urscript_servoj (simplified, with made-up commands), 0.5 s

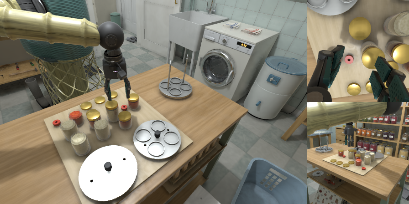R joints 111 48 65 102 102 79 -88, 756 -253 144, 1 0 -100, -67 -74 0, 60. Torso joints 630. Base. Camera 1171 -624 565, -41 64 -65, 82 57 3
servoj([1.9432, 0.8459, 1.1419, 1.7821, 1.7785, 1.3781, -1.5442])
rq_move(118)
set_torso([0.630])
set_base([0.000, 0.000, 0.0000])

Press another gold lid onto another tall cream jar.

servoj([1.9495, 0.8551, 1.0956, 2.0332, 1.7112, 1.3007, -0.9564])
set_torso([0.628])
